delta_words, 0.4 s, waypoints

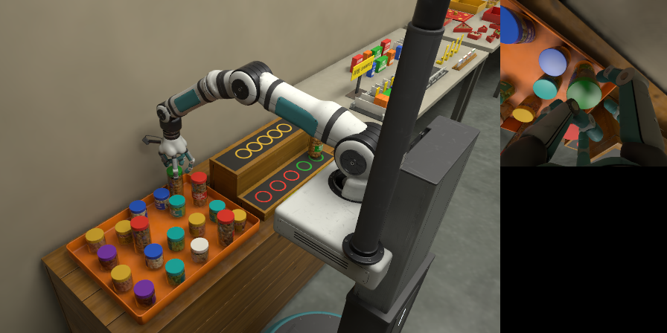R -248 995 1271, 0 100 0, 86 0 51, 63, tips 0 28 100, 43 -14 147, 27 36 146, -27 37 147, -43 -14 147. Base. Camera 1141, 2 61 79, 100 -4 0

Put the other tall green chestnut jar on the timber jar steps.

R down 20 away 1 tipaway 0 open 1t500500501i500500500m500500499r500501499l500500500 B500500500
